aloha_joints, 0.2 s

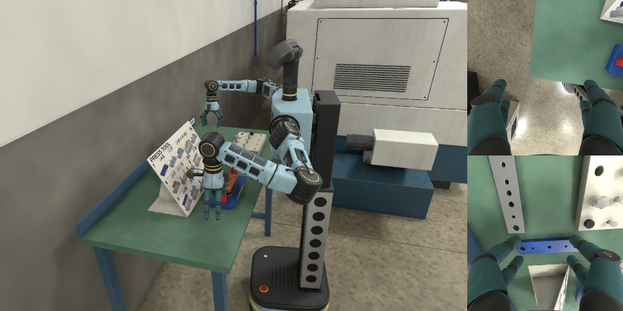R joints 75 72 -68 99 -87 94 38, 467 -350 1022, 1 14 -99, -98 20 2, 71, tips 18 -44 131, 19 44 131, -19 44 131, -19 -44 131. L joints 121 109 -99 119 -89 113 -79, 299 481 1081, 0 0 -100, 0 -100 0, 112, tips 19 66 131, 19 -66 131, -19 -66 131, -19 66 131. Torso joints 733. Base. Camera 113 1354 1738, 12 -87 -47, -99 -12 -3
[2.106, 1.910, -1.723, 2.077, -1.551, 1.965, -1.387, 1.00, 0.019, 0.066, 0.131, 0.019, -0.066, 0.131, -0.019, -0.066, 0.131, -0.019, 0.066, 0.131, 1.303, 1.250, -1.193, 1.723, -1.515, 1.634, 0.668, 0.64, 0.018, -0.044, 0.131, 0.019, 0.044, 0.131, -0.019, 0.044, 0.131, -0.019, -0.044, 0.131, 0.733, 0.000, 0.000, 0.000]

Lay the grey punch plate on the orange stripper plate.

[2.106, 1.911, -1.723, 2.077, -1.551, 1.965, -1.387, 1.00, 0.019, 0.066, 0.131, 0.019, -0.066, 0.131, -0.019, -0.066, 0.131, -0.019, 0.066, 0.131, 1.258, 1.181, -1.238, 1.530, -1.623, 1.571, 0.538, 0.64, 0.018, -0.044, 0.131, 0.019, 0.044, 0.131, -0.019, 0.044, 0.131, -0.019, -0.043, 0.131, 0.733, 0.000, 0.000, 0.000]
